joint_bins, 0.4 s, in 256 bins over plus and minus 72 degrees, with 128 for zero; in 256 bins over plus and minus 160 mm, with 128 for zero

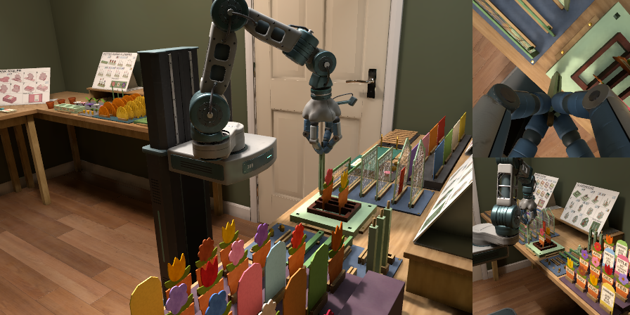R joints 63 -106 7 119 -7 49 138, 364 102 174, 0 11 -99, -1 -99 -11, 7, tips 0 -12 156, 13 0 157, 0 14 156, -13 0 157. Torso joints 592. Base. Camera 868 -980 552, -58 75 -32, 80 60 -4

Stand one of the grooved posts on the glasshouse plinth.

128 128 130 130 128 125 127 0 128 128 128 128 128 128 128 128 128 128 128 128 128 128 128 128
